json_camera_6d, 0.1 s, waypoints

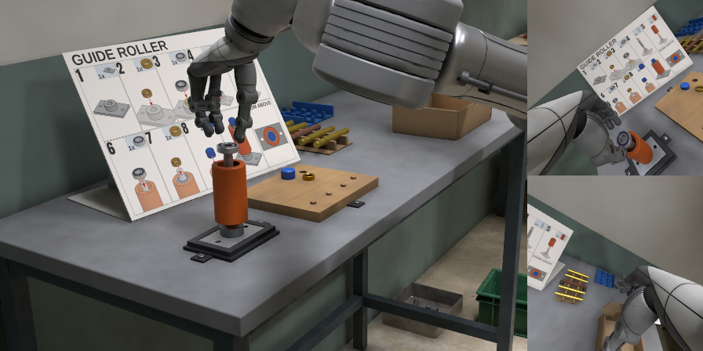R 288 -363 1463, 4 95 31, -57 -23 78, 104, tips 9 -10 133, 25 112 135, 7 113 135, -11 113 131. L -53 -68 1078, 2 94 33, 73 22 -65, 38, tips 14 -24 134, 26 -77 136, 7 -79 135, -11 -43 71. Camera 446, -4 -95 -31
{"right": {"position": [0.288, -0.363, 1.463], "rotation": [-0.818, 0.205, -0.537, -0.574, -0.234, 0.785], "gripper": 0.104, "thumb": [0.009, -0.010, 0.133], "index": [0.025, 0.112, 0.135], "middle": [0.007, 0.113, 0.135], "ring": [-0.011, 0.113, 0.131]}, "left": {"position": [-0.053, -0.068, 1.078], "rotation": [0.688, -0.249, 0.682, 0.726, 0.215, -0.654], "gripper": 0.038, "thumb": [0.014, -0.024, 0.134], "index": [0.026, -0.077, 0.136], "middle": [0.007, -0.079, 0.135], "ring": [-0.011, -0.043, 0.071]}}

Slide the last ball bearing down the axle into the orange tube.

{"right": {"position": [0.288, -0.363, 1.463], "rotation": [-0.818, 0.204, -0.538, -0.574, -0.234, 0.785], "gripper": 0.104, "thumb": [0.009, -0.010, 0.133], "index": [0.025, 0.112, 0.135], "middle": [0.007, 0.113, 0.135], "ring": [-0.011, 0.113, 0.131]}, "left": {"position": [-0.052, -0.068, 1.078], "rotation": [0.688, -0.251, 0.681, 0.726, 0.209, -0.656], "gripper": 0.017, "thumb": [0.016, -0.034, 0.134], "index": [0.026, -0.068, 0.136], "middle": [0.007, -0.068, 0.135], "ring": [-0.011, -0.043, 0.071]}}
